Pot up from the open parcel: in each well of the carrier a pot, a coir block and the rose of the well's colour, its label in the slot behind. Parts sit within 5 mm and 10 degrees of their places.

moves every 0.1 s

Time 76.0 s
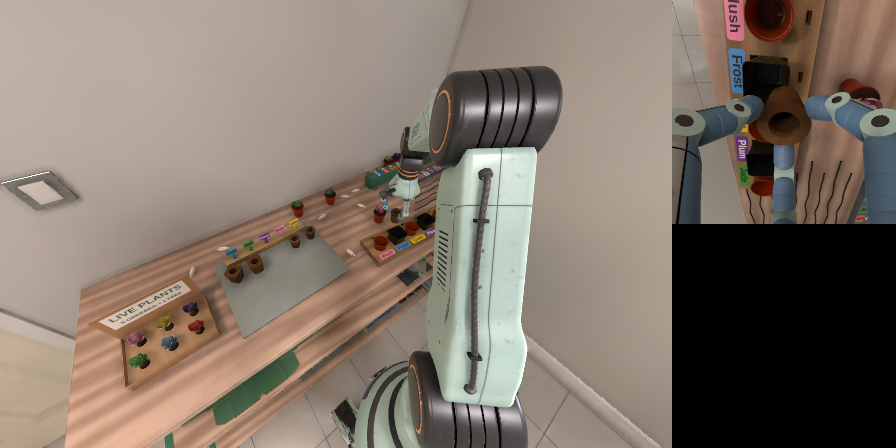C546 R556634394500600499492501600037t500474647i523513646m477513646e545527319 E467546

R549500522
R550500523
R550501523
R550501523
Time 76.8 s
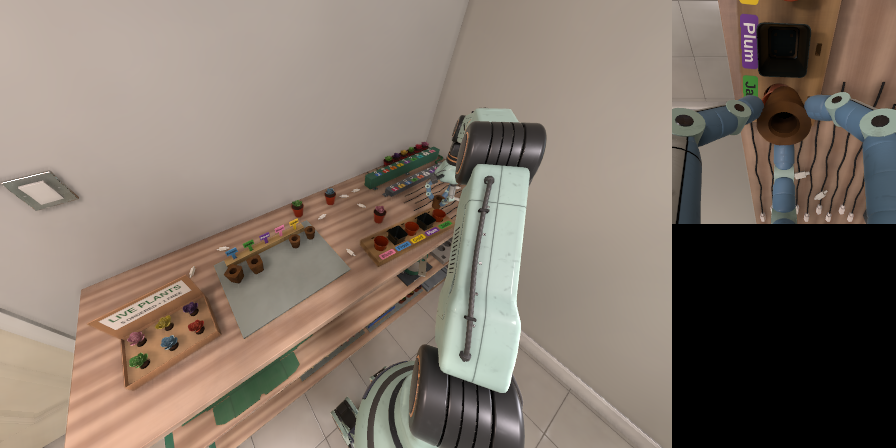C546 R598635413499600498492502600037t500474647i523513646m477513646e567549336 E467546

R522510511
R510513505
R503509502
hold
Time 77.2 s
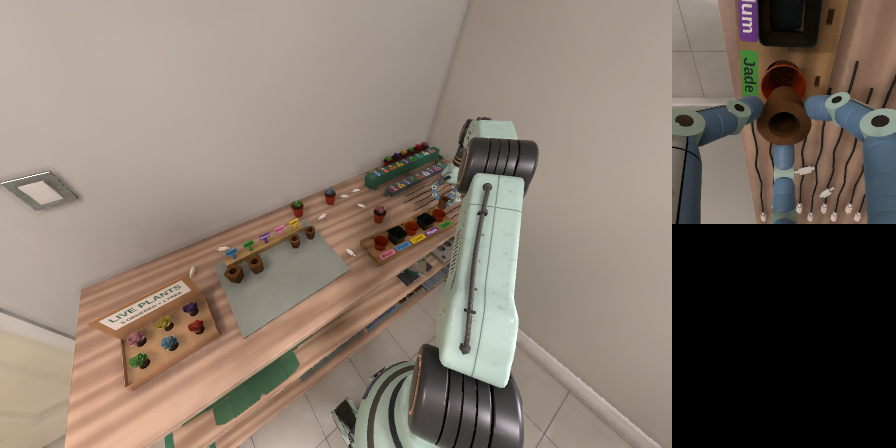C546 R604639416499600499492501600037t500474647i523513646m477513646e571556339 E467546

hold
hold
R500509500500500499500
R500519499
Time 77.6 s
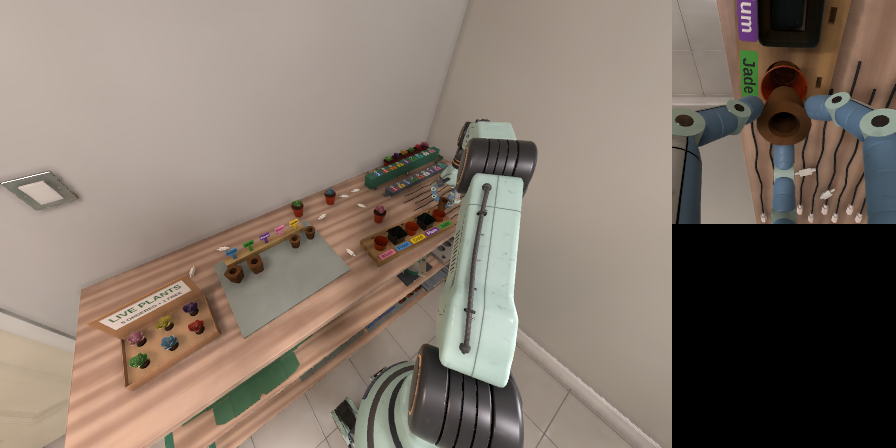C546 R604640416500600499492501600037t500474647i523513646m477513646e571556339 E467546

R500526500
R500526500
R500522500
R500516500
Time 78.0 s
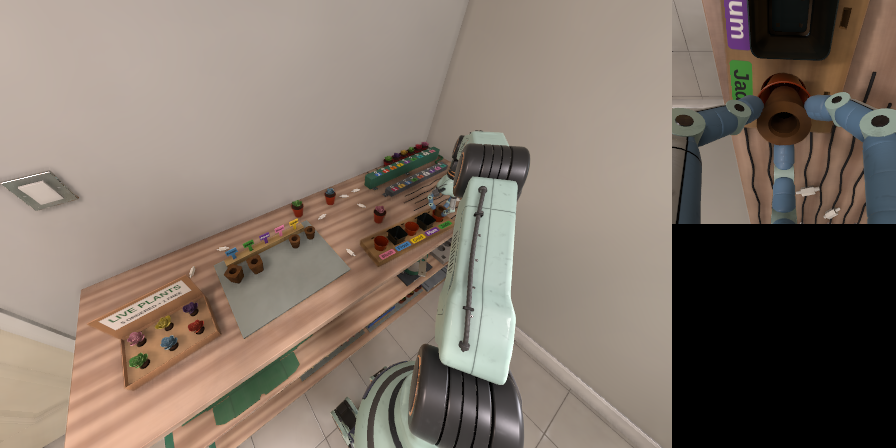C546 R604652416500600499492501600037t500474647i523513646m477513646e571559341 E467546

R500509500
hold
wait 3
Rt500503499i497498499m503499499
Rt500501500i499500500m501500500
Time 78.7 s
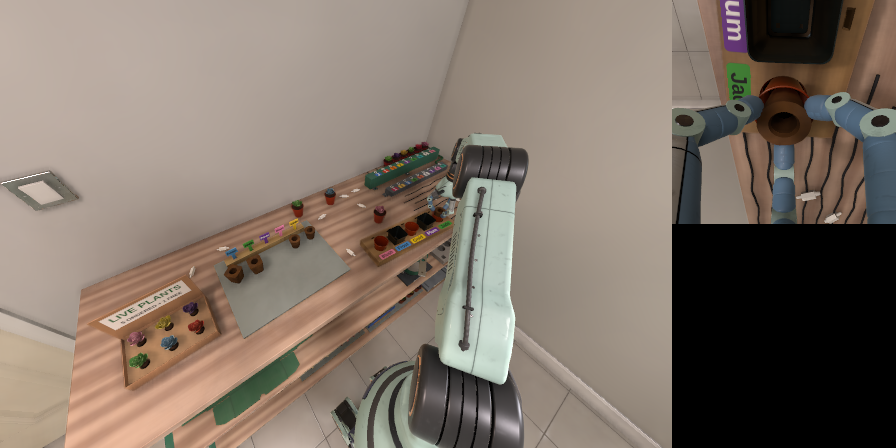C546 R604653416500600499492501600037t500474647i523513646m477514646e571560342 E467546

Rt500498500i502501500m498501500
Rt500495500i504502500m496502500
Rt500493500i505503500m495502500
Rt500495500
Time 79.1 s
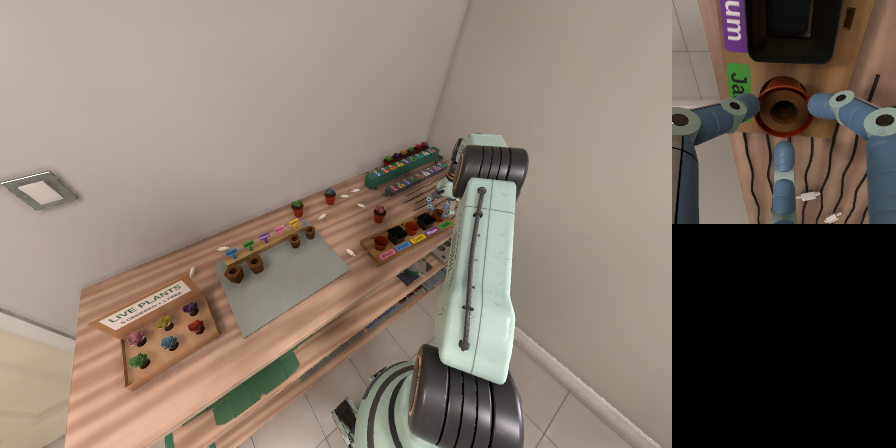C546 R604653416500600499492501600046t500469647i527515646m474516646e571560342 E467546

hold
hold
R499495499
R496486498
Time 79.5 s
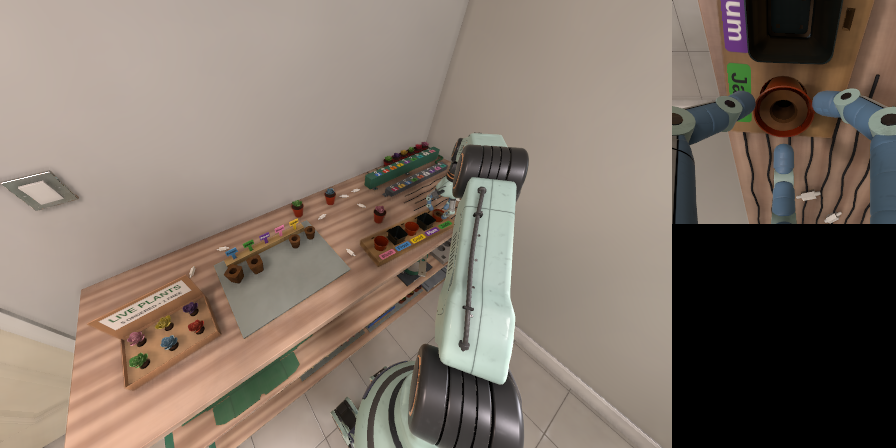C546 R604653416500600499492501600051t500466647i529517647m471516646e571560341 E467546

R488479496
R476477492499499500500
R465480488
R456484486500499500500
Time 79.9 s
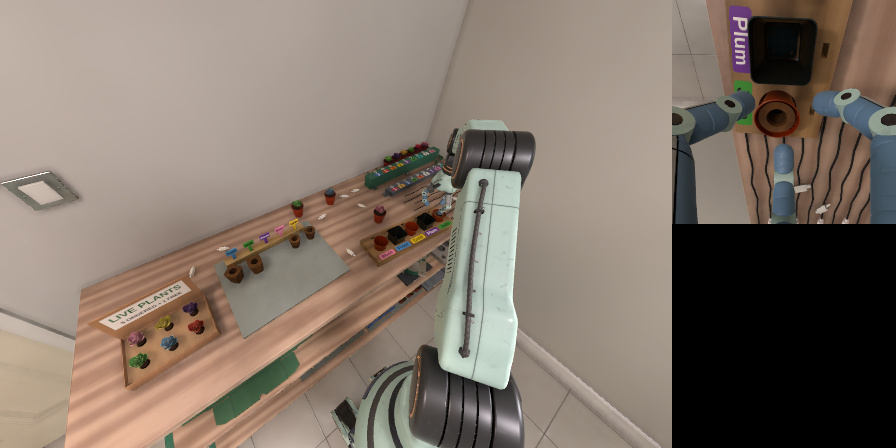C546 R595643412500600498491502600051t500466647i529517647m471516646e565550337 E467546

R452489484500498500500
R450493484
R449496484500498501500
R449498484500498501500
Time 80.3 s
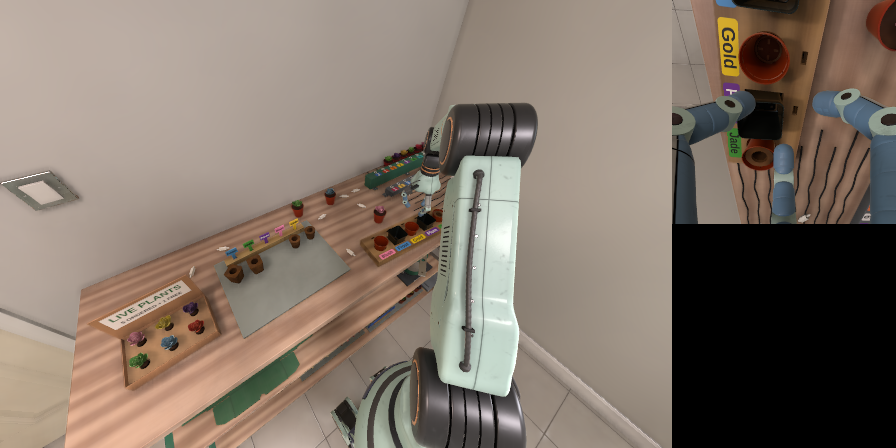C546 R573640405501600499488501599051t500466647i529517647m471516646e553538330 E467546

R449498483499498500500
R449499483499498500500
R449500483500498501500
R450500484500498501500
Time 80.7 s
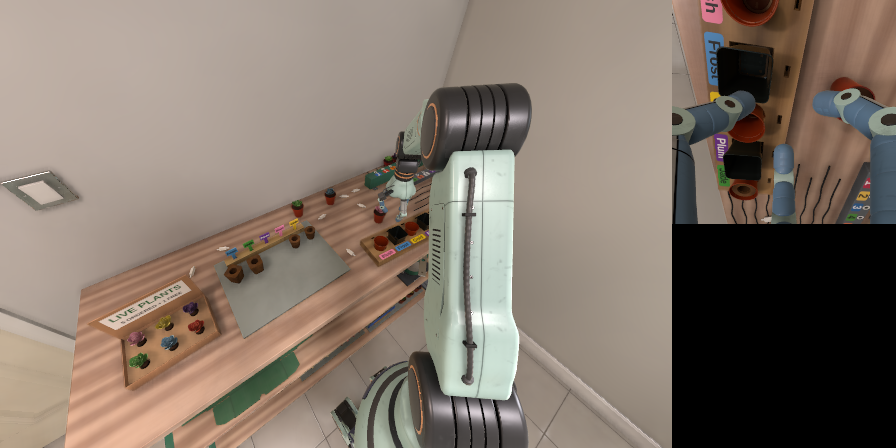C546 R551639398501600499485501599051t500466647i529517647m471516646e543531324 E467546

R449500483500498501500
R449500483500497501500
R449500483
R449500484499498500500
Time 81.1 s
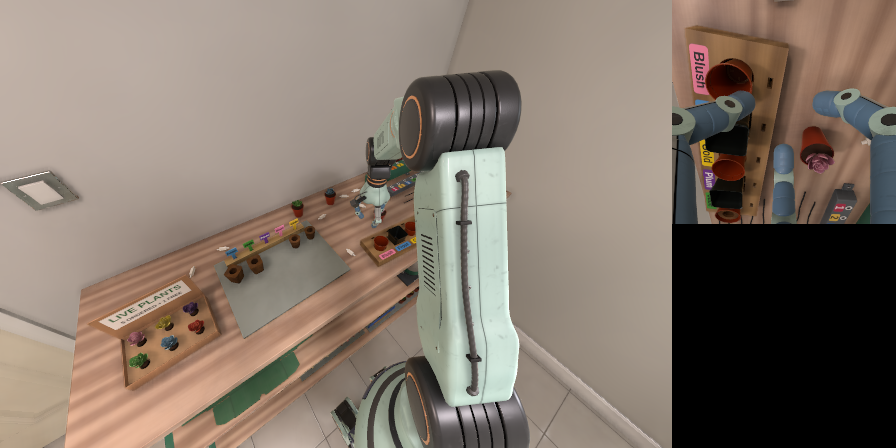C546 R529639390501600499482501598051t500466647i529517647m471516646e534528318 E467546

R449500483499497500500
R448500483500497501500
R449500484500498501500
R449500483500498501500
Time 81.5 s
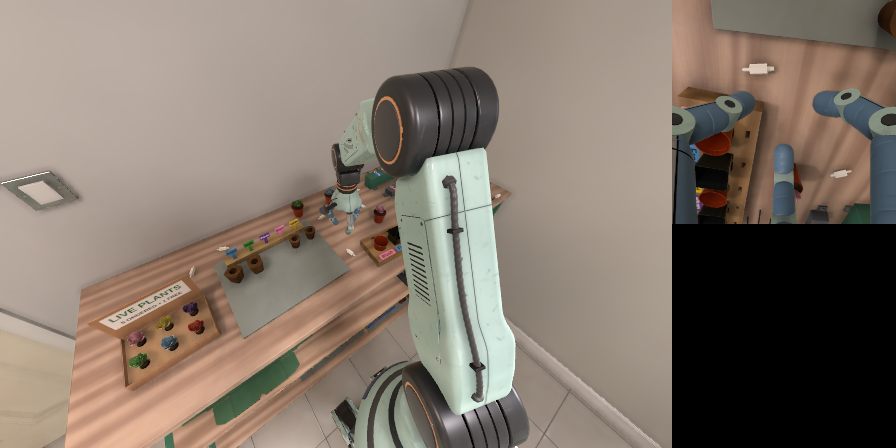C546 R506639383501600499478501598051t500466647i529517647m471516646e525526314 E467546

R449500484500498501500
R449500483500498501500
R450500484500498501500
R449500483499498501500
